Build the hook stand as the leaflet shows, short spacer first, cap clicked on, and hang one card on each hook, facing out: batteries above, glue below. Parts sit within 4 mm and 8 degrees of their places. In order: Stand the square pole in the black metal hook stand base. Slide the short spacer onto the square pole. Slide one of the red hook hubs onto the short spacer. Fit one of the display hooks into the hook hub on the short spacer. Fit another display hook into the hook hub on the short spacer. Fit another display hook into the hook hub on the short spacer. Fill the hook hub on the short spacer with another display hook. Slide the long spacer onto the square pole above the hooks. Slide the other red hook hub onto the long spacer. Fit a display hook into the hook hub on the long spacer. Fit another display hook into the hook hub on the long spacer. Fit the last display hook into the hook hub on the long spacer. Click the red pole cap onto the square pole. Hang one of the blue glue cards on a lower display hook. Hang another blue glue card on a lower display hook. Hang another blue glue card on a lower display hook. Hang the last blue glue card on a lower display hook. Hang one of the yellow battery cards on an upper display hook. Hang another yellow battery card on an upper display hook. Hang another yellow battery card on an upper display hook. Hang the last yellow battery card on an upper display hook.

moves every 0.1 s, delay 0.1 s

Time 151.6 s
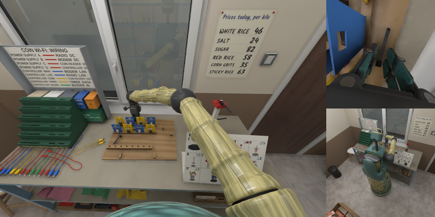C539 R443683435502600500510500600014e522580357

hold
hold
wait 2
R500490500
R501479500
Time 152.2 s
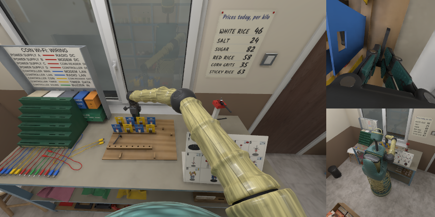C539 R443683435502600500510500600013e522580357

R508467498500500501500
R516460494499499502500e531465504
R531455492499498503500e550458504
R544457488499497504500e561456503
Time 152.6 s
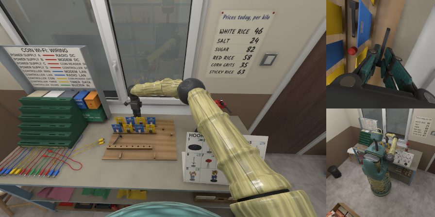C539 R451666433500600501508499600013e535564358

R550456486499497505500e567456499
R551457485499497504500e565461494
R551459486499496504500e564466490
R552461485499496504500e564470487
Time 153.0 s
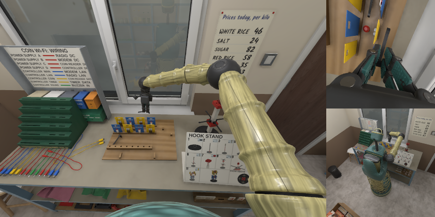C539 R470650428494600501504499600013e556549357

R554462485499496504500e564475484
R555465485499497504500e562479481
R557468484498497504500e562483478
R558470484498496504500e562487475
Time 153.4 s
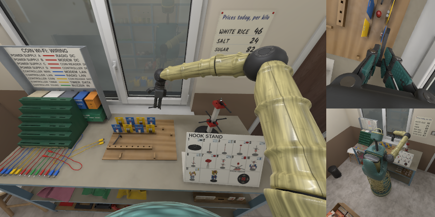C539 R493634421487599501499499600013e584538350

R559473483499496504500e561491472
R560475483499497504500e560495470
R561474483499497504500e558497467
R560474484499496504500e554499466
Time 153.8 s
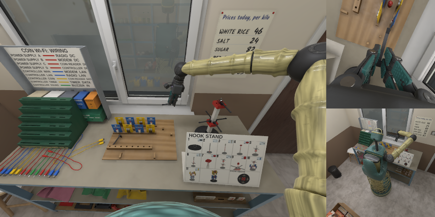C539 R519622413481598499494500600013e611533337

R559473484499496503500e551502465
R558471484499496503500e548503463
R557470483498496504500e544503462
R557469484498497504500e540503462
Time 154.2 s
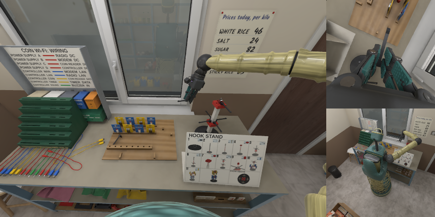C539 R544610406475597497489500599013e634533321

R555469485498497503500e536505464
R554469485499496503500e533507465
R549473486499497503500e527507469
R541480488498497503500e521507475
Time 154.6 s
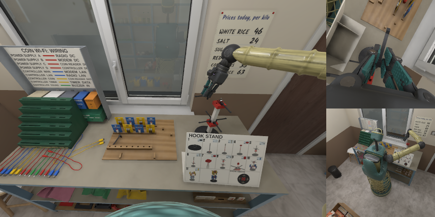C539 R568597399469595495484500599013e651535304

R529497492e515510484
R519512495499499501500e510510491
R509517498e506509496
R503512499
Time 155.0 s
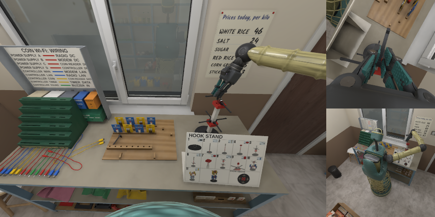C539 R579597396467594493482501598013e658539296

R500506500
hold
R499500499
hold
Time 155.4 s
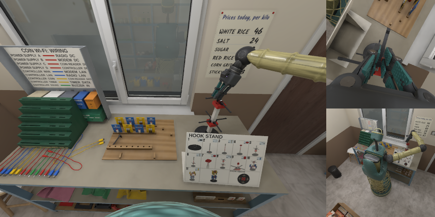C539 R580599396467594493482501598013e659540296

hold
R499499500
hold
R498499500
hold
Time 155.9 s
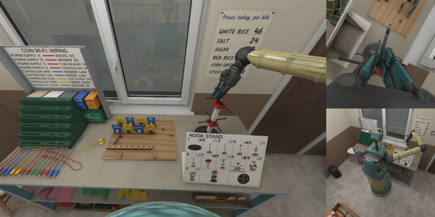C539 R579599396467594493482501598013e659540296

hold
hold
R499500499500499499500
R499502499499498499500
R498504499499499499500
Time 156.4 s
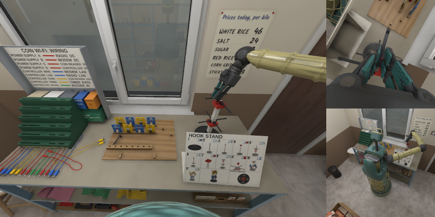C539 R579599396467594492481501598013e659540296

R499505499
R499504500
R499503500
R499504500
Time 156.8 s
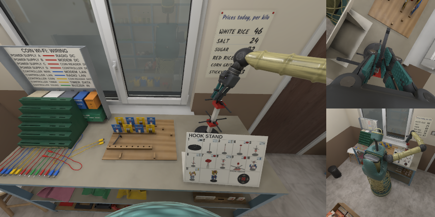C539 R579602396468594491480502598013e658540297

R499504499
R500504499
R500503499
R499502500
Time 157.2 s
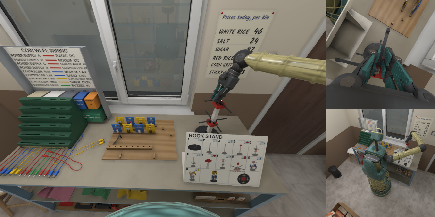C539 R579603396468594491480502598013e658541297

hold
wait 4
R500500499
hold
hold
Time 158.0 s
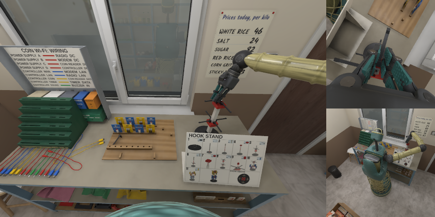C539 R579604395468594491480502598013e659541297

hold
R499504500
R499507500
R499508500
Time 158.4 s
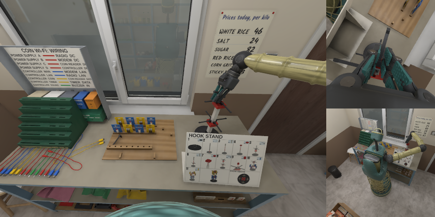C539 R579606395468594491480502598013e659541297

R500506500
hold
hold
hold
